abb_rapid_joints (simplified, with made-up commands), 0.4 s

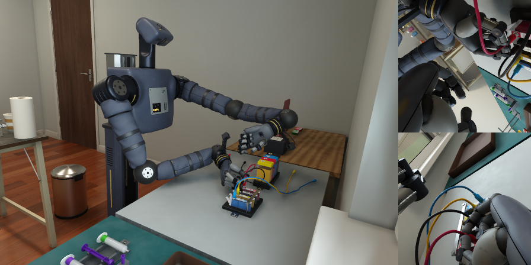R joints 25 -2 -53 86 -60 -100 165, 585 -71 67, 97 -8 -21, -10 -99 -9, 0, tips 17 39 105, 19 53 107, 7 45 63, -10 43 56, -22 42 51. L joints 75 5 -62 42 125 -95 171, 580 -95 186, 3 -97 -22, 90 -6 42, 5, tips 18 -32 106, 18 -62 108, 6 -44 74, -10 -41 66, -21 -39 60. Torso joints 606. Base. Camera 858 -922 469, -48 84 -25, 86 51 6
T_ROB_R: MoveAbsJ [25.0,-2.0,-52.6,86.4,-59.9,-99.6,165.2], v10, fine, tool0;
T_ROB_R: g_MoveTo 0.0;
T_ROB_R: Set_thumb [16.9,39.3,104.9];
T_ROB_R: Set_index [19.1,53.1,106.9];
T_ROB_R: Set_middle [6.6,45.1,62.9];
T_ROB_R: Set_ring [-10.0,43.2,55.8];
T_ROB_R: Set_little [-21.7,41.8,50.6];
T_ROB_L: MoveAbsJ [74.6,4.9,-62.0,42.4,124.7,-94.9,170.8], v10, fine, tool0;
T_ROB_L: g_MoveTo 5.5;
T_ROB_L: Set_thumb [17.6,-32.1,106.3];
T_ROB_L: Set_index [17.9,-61.5,107.6];
T_ROB_L: Set_middle [6.4,-43.6,74.0];
T_ROB_L: Set_ring [-9.7,-40.5,66.1];
T_ROB_L: Set_little [-21.5,-39.3,59.7];
Set_torso [605.5];
Set_base [0.0,0.0,0.0];

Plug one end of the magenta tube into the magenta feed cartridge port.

T_ROB_R: MoveAbsJ [24.3,-1.3,-53.0,84.6,-61.1,-98.0,168.9], v30, fine, tool0;
T_ROB_R: g_MoveTo 0.4;
T_ROB_R: Set_thumb [21.4,62.5,87.9];
T_ROB_R: Set_index [23.8,31.6,90.4];
T_ROB_R: Set_middle [6.6,44.4,62.9];
T_ROB_R: Set_ring [-10.3,42.6,55.6];
T_ROB_R: Set_little [-21.3,41.8,50.5];
T_ROB_L: MoveAbsJ [74.7,4.5,-62.1,41.5,124.7,-95.1,170.5], v10, fine, tool0;
T_ROB_L: g_MoveTo 5.7;
T_ROB_L: Set_thumb [17.7,-31.9,106.4];
T_ROB_L: Set_index [17.7,-61.7,107.6];
T_ROB_L: Set_middle [6.3,-43.7,73.9];
T_ROB_L: Set_little [-21.0,-38.6,59.5];
